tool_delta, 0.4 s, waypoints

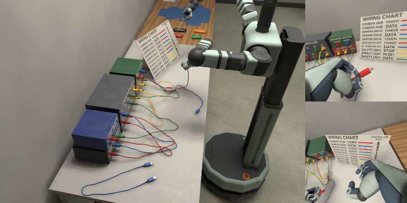R 224 711 1682, -10 53 -84, -55 68 49, 14, tips 14 20 91, 14 58 91, 6 36 62, -8 34 55. L 211 904 1409, 7 79 60, 99 -15 7, 0, tips 14 -30 90, 16 -44 91, 5 -38 53, -8 -36 47. Base. Camera 1867, -1 65 76, 100 1 0

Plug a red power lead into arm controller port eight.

R500500500500500500501t500500500i500501500m500500500r500500500 L451461413518511453500t501490495i501509494m500500500r500500500 B500500500
